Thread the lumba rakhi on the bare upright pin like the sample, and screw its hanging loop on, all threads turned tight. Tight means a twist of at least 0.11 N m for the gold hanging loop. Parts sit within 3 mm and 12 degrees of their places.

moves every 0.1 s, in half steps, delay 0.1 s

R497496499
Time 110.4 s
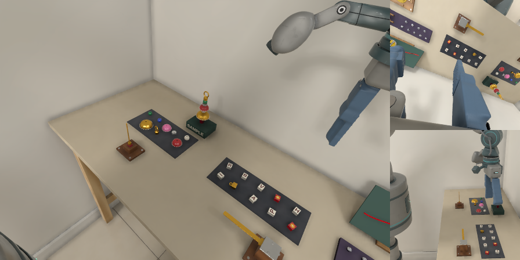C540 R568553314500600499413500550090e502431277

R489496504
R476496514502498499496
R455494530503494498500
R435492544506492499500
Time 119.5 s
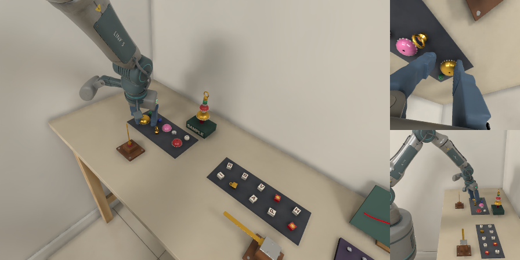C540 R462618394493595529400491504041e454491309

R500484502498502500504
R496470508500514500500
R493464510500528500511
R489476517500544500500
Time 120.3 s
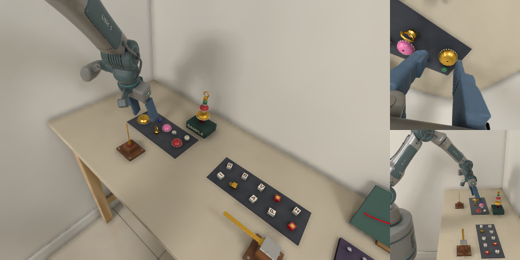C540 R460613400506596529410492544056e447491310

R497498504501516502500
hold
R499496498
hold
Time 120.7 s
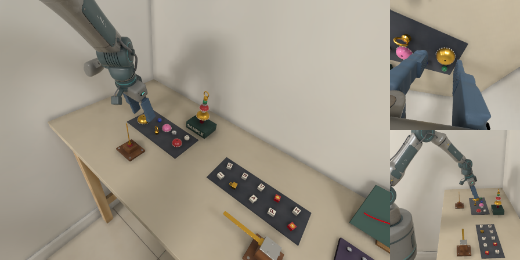C540 R459614401508596528416491553056e447491310

hold
hold
R504510502500500500497
R505522508500500500495
R506528510
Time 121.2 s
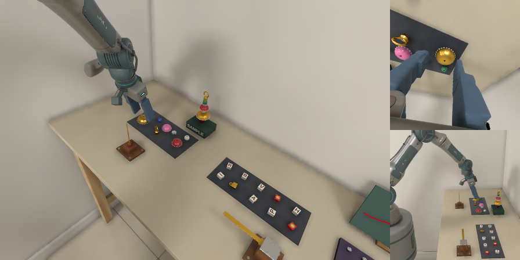C540 R459616403508596528415491553051e447493312

R506524506
R506516501
R504510500
hold
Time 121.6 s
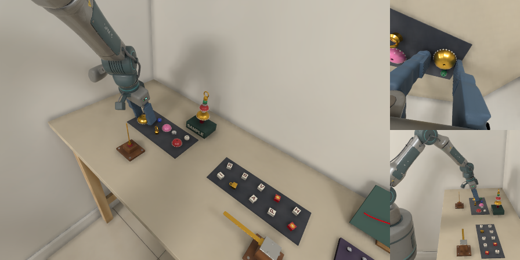C540 R460620404508596528415491553051e448496315

hold
hold
R501498497500500500490
hold
hold
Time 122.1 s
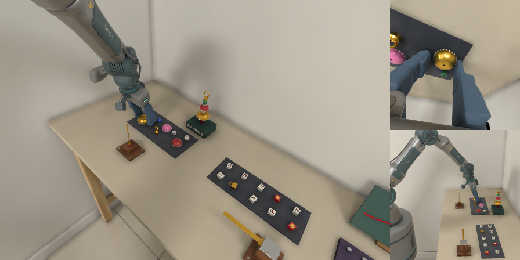C540 R461621404508596528415492553045e448496315

hold
hold
R499498498502500499495
hold
hold
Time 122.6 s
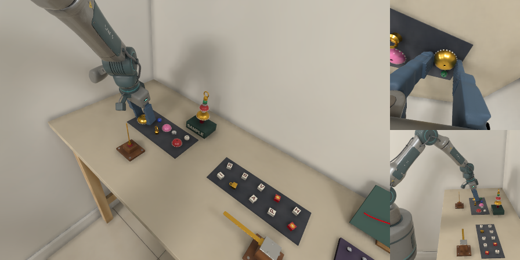C540 R460621404509595529415492553045e448496315

R502498499
R501488497
R500472496
R499450484
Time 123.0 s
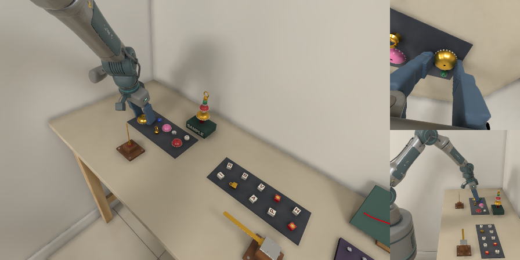C540 R460619404509595529415492553045e447495314

R500432467
R497420447
R496414434
R495418422
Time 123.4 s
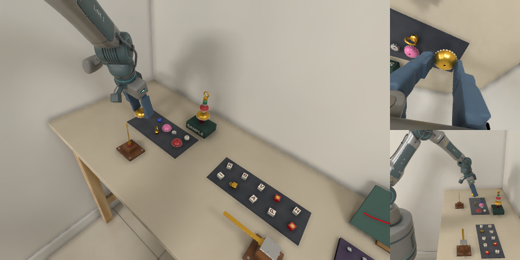C540 R460605396509595529415491553045e446483301

R497426414
R496442408
R496460408
R496478419
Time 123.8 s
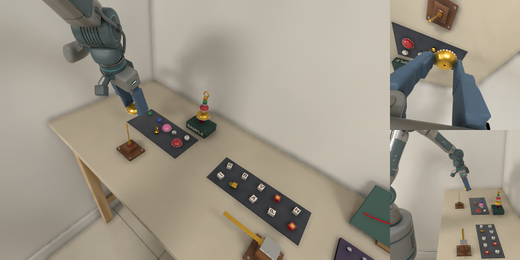C540 R459592378509595530415491553045e445472282

R496490438
R497496459
R498498475
R500498486
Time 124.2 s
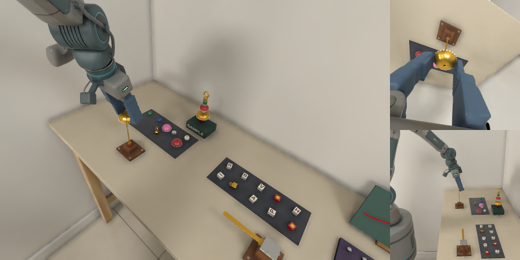C540 R458590367509595529415492553045e444470275

R500498493
hold
hold
hold
hold
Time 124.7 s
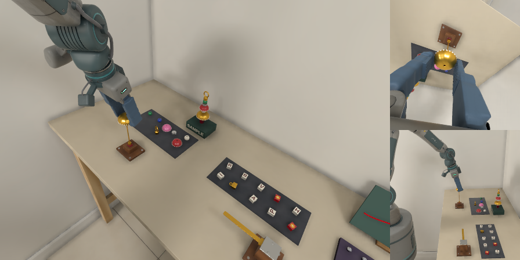C540 R458590366509595529415492553045e444469274

R501500497
R498504497
R498508497
R499510498
R501508497
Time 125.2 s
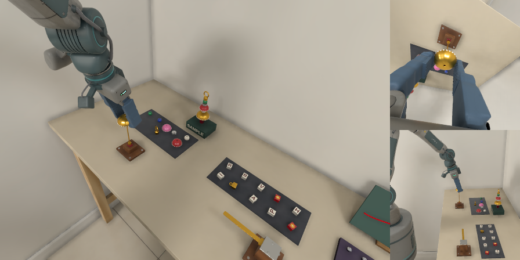C540 R458591365509595529415492553045e444469274

R501506497
R501506497
R501508497
R501506497
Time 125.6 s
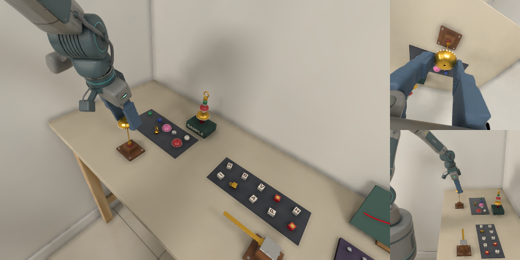C540 R458594365509595529415492553045e444470276

R501504497
hold
hold
hold
R501510497
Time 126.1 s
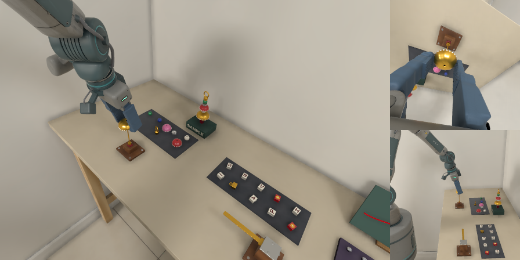C540 R458595365509595529415492553045e444470277

R499524498
R499538498
R501546497
R501550497
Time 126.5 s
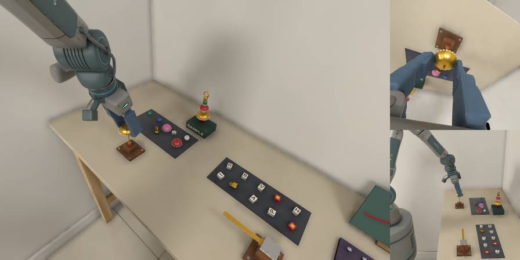C540 R458603365508595529415492553045e445472282

R502546499
R501538497
R500528496500500500510
R501514497500500500507
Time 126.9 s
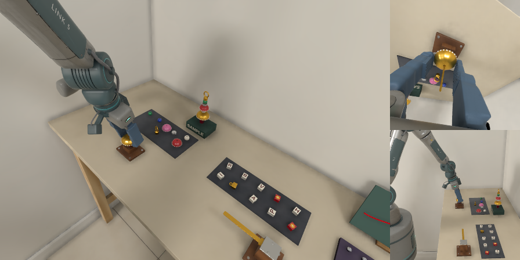C540 R458611365508595529415492553046e445476288

hold
R501498497
hold
hold
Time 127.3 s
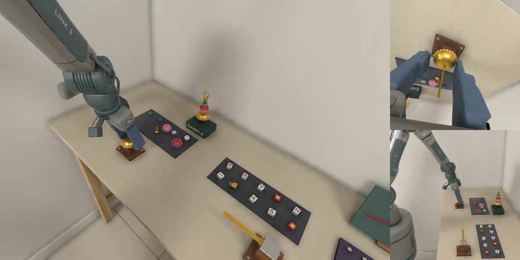C540 R458612365508596528415492553052e446476289

hold
R498484501
R497466502
R497442499
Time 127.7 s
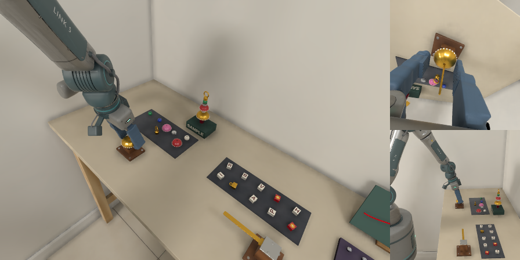C540 R457610366508595529415492553052e445476288

R501424497
R507414500
R519416504499504503495
R548444512498510504500
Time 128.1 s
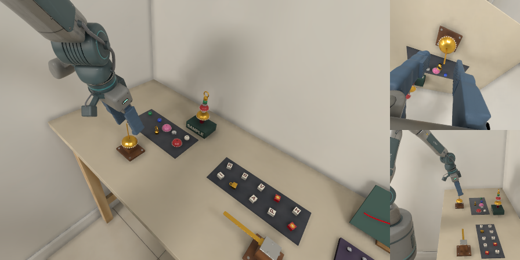C540 R459593366508596528416491554052e445470276

R575478523498516504490
R591512527499520506500
R591530525499522506496
R587544522499522506500
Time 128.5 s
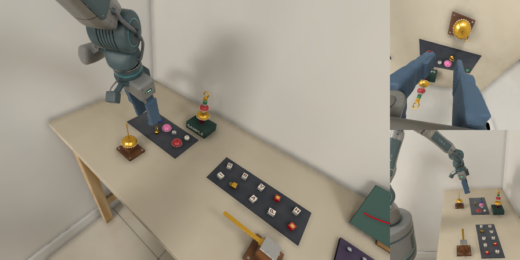C540 R474592371508596526423489563039e449472280

R583552523500522503495
R581558522500522503500
R579556522501520504497
R573552520502518504500
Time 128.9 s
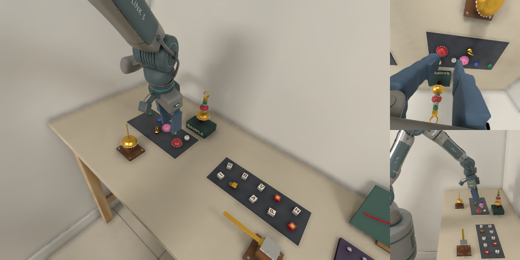C540 R493605377508597524436486576030e461481294

R564544517500516503500
R546532513502514501500
R531520508502510501500
R518510503
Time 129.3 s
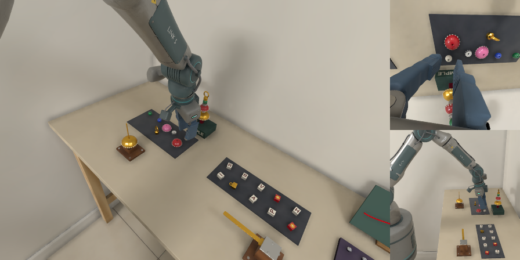C540 R503612380508597523444485581030e467487300

R512504501500502500497
R506502499
hold
hold
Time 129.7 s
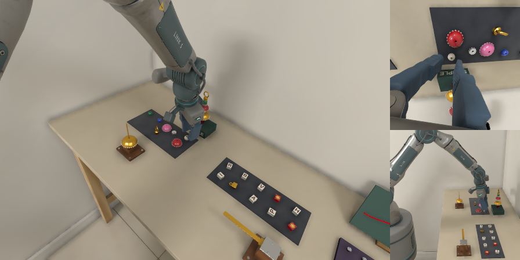C540 R506614381508597523445485582027e469489301

R498496499
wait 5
R498498499
hold
R498498499
hold
hold
R500510500501500498497
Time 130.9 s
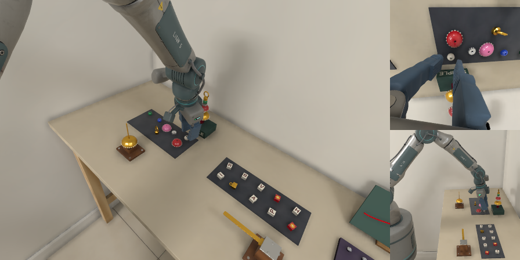C540 R505614381508597523445485582027e469489301

R500522500501502498495
R502528501
R503524499501500498497
R503518499
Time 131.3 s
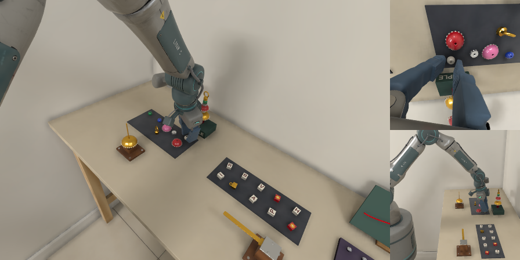C540 R506619381509597523445485582021e470491304

R503510499
hold
hold
R498498499500500500492
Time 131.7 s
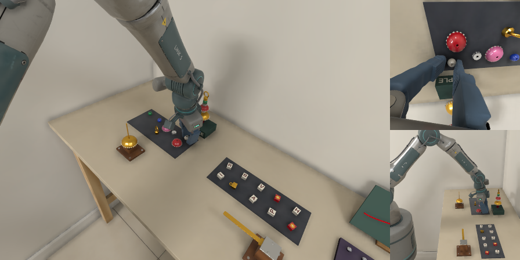C540 R506621381509597524445485582021e471492305

hold
R498498499500500500496
hold
hold
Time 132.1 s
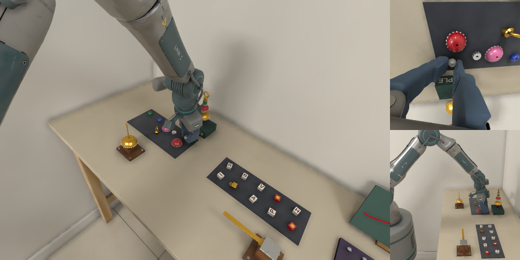C540 R506621381509597524445485582015e471492305

R499484497
R493466496
R476448489
R456438483
R437434475
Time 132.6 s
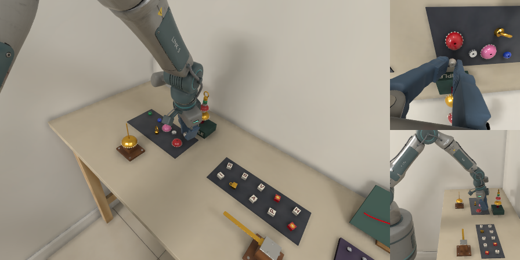C540 R504615381509597524445485582015e468489302

R426436470
R423436468
R421438467
R417442467
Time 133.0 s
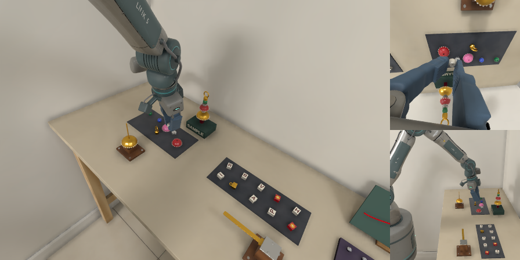C540 R489602375510597524445485582015e458479291

R414450467
R418464468
R426478471
R442488476
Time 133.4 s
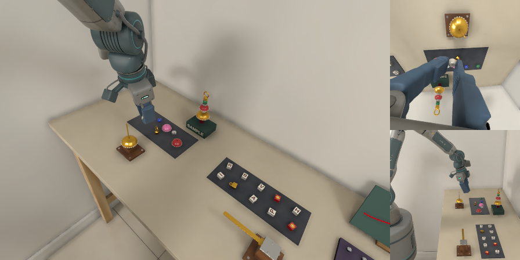C540 R470591367510597524445485582015e447471278

R459494482501500503500
R476498489
R488498492
hold
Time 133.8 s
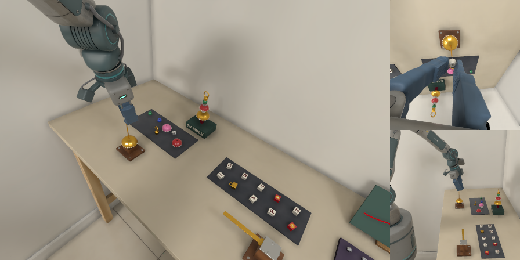C540 R462591365509597524445485582015e445470275

R498496496
hold
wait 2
R501500498
R501504496
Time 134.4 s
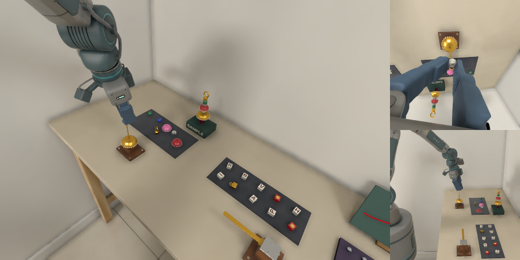C540 R462591364509597524445485582015e445470275

R501506496
R501506496
R501508498
R501508498
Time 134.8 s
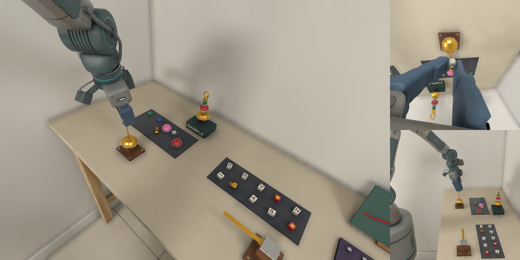C540 R462592364509597524445484582015e445470276

R499508497
R499508497
R499506497
hold
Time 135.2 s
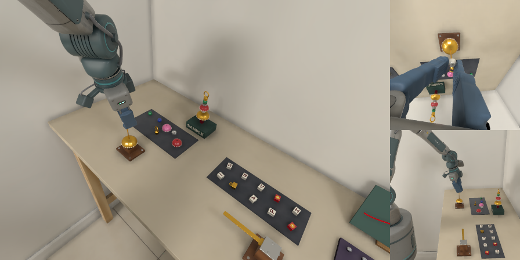C540 R462595364509597524445484582015e446471277

hold
hold
R501512498
R501526498
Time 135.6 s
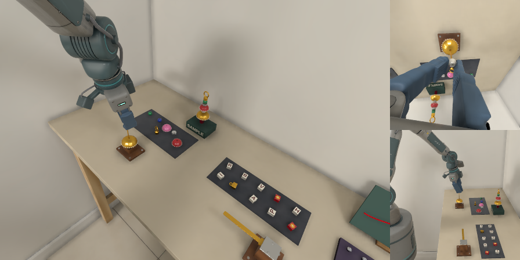C540 R462596364509597524445484582015e446471278

R501540498
R499546497
R499542497
R501530498500500500510
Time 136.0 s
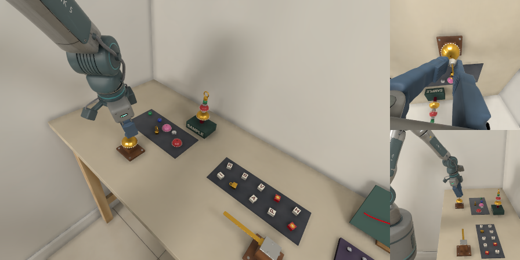C540 R462605364509597524445485582015e447474284

R502514497500500500507
R499504497
hold
R499498497
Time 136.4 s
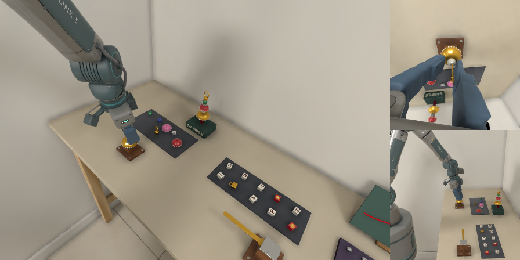C540 R462607364509597524445485582022e447474286

hold
hold
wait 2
R500482500
R499464502
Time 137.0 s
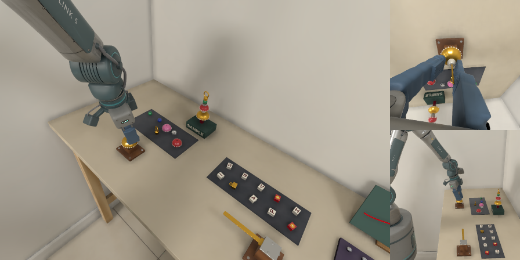C540 R462607364509597524445485582022e447474285

R497438501
R502422501500500500504
R526428508501498498500
R553452514499494497508
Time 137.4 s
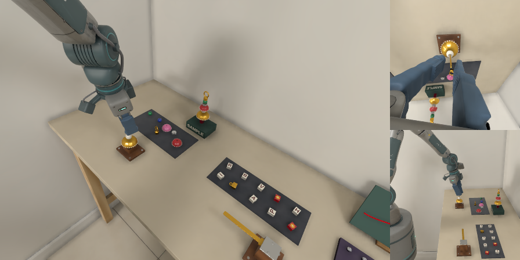C540 R462594365509597524445485582026e446471277

R570492521501492496500
R575528522501490496505
R575556522502490494500
R576568519502490494504
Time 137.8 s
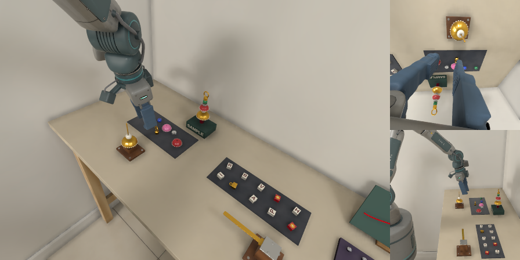C540 R477595369510596525439486578036e452474284

R571568517502490494500
R564560516502492494500
R548546511502494494500
R533532507501494496503
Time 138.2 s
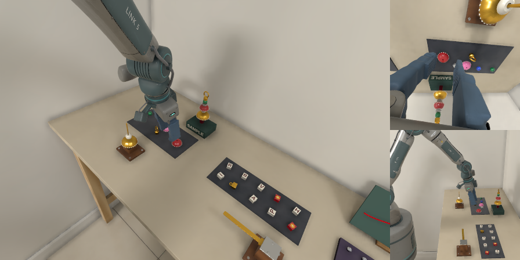C540 R491609373511596526434488574040e460481294

R520518504
R511508502
R503502500501500499500
R501498499
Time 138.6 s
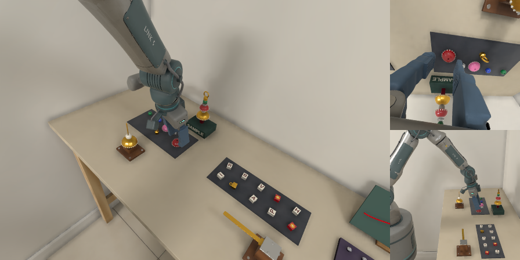C540 R495613375512596527432488572043e462483297

hold
hold
hold
R500510503500500500497
R502524504501500499494
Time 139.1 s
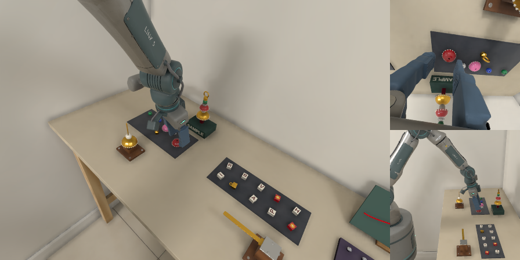C540 R495613375512595527432488572043e463484297

R503530506
R504526504501500501497
R504518501
R503510500500500500500
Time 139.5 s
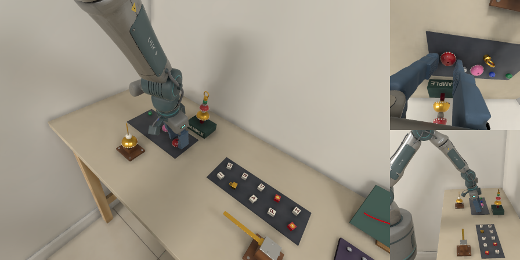C540 R496620376512595528432488572035e465487301

hold
R500498500501500499491
hold
hold
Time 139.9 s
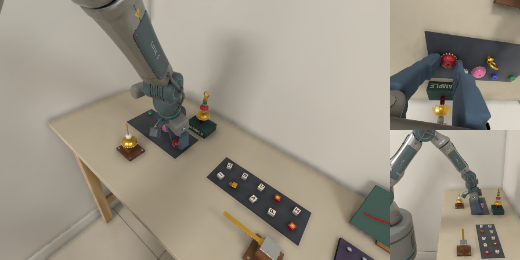C540 R496621376513595528432488572031e465487301

hold
R500498497500500500494
hold
hold
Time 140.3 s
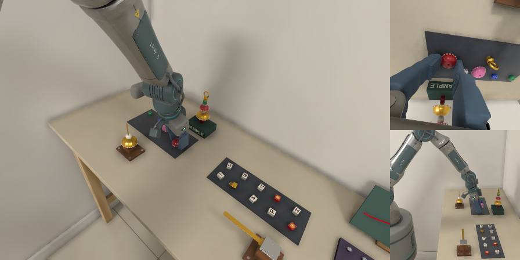C540 R496621376513595528432488572030e464487301

R497482497
R493462496
R477440493
R461426486
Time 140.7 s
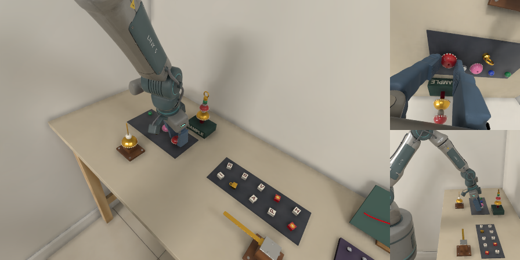C540 R495616376513595528432488572030e463485299

R444418481
R434416478
R422424475
R417434473
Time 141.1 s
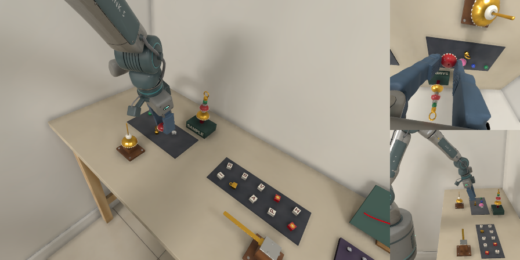C540 R481597371513595528432488572030e452474284

R412452472
R415468471
R432486476
R453494484
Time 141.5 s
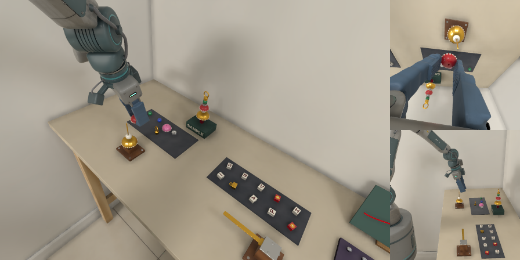C540 R464590366514595528432489572030e445470275

R471498490
R485498492500500503500
R494498495
hold
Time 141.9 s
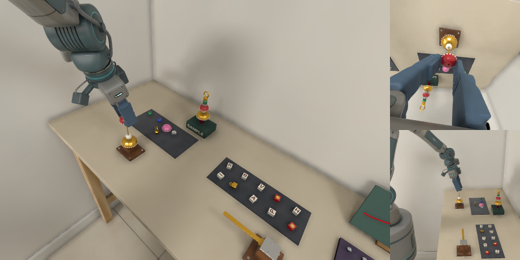C540 R460590365513595528432488572030e444469274

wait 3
R501500499
R503504500
R504508498
R503508497
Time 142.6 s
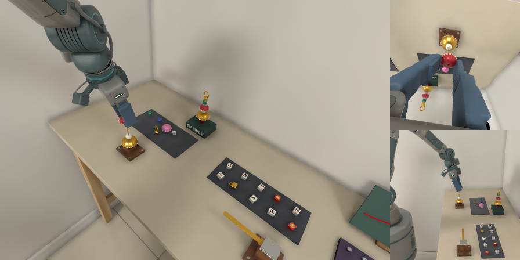C540 R460591365512595528432488572030e444469275

R500508497
R499506499
R500506497
R500506497
